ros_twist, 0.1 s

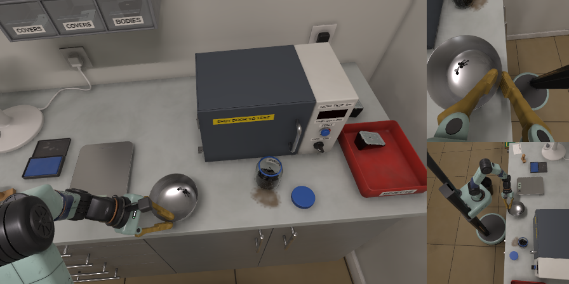R 175 -228 939, -44 -51 -74, -51 82 -27, 4. Camera -89 -163 1586, 42 -41 -81, -75 -66 -6

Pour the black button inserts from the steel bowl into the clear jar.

twist: {linear: {x: 0.000, y: 0.000, z: 0.000}, angular: {x: 0.00, y: 0.00, z: 0.00}}
gripper: {position: 0.025}
